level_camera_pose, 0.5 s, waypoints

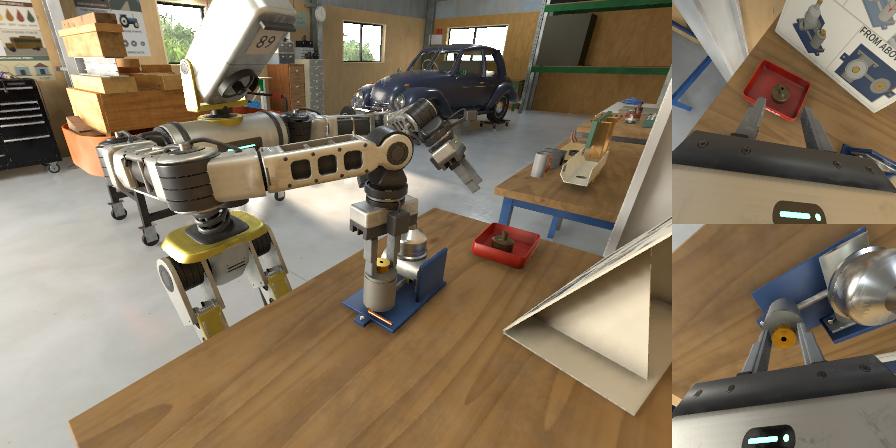R 81 334 530, 0 100 0, 84 0 55, 37. L 333 270 788, 64 71 -30, -43 0 -90, 50. Base. Camera 1317, 0 43 90, 100 0 0
R520584383500600500584500555037 L583568447564571470457500410050 B500500500

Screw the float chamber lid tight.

R520583383500600500516500599000
